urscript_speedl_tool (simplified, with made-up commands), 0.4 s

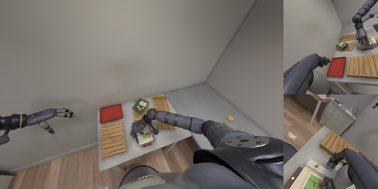R -27 707 254, 0 100 -4, -95 -1 -31, 29, tips 15 24 124, 24 68 125, 6 69 125, -10 41 64, -22 41 58. L -435 490 234, 23 97 8, -64 21 -74, 96, tips 15 12 123, 21 -106 124, 4 -106 125, -13 -107 122, -28 -104 102. Base. Camera 771, 0 74 68, 100 0 0

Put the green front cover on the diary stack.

right: speedl(in_tool([0.003, -0.001, -0.065, 0.00, 0.00, 0.00]), a=5)
right: rq_move(207)
right: set_thumb([0.000, 0.014, 0.000])
right: set_index([0.000, -0.012, 0.000])
right: set_middle([0.000, -0.012, 0.000])
right: set_ring([0.000, -0.001, 0.004])
right: set_little([0.003, -0.004, 0.004])
left: speedl(in_tool([0.000, 0.000, 0.000, 0.00, 0.00, 0.00]), a=5)
left: rq_move(0)
left: set_thumb([0.000, 0.000, 0.000])
left: set_index([0.000, 0.000, 0.000])
left: set_middle([0.000, 0.000, 0.000])
left: set_ring([0.000, 0.000, 0.000])
left: set_little([0.000, 0.000, 0.000])
set_base([0.000, 0.000, 0.000])
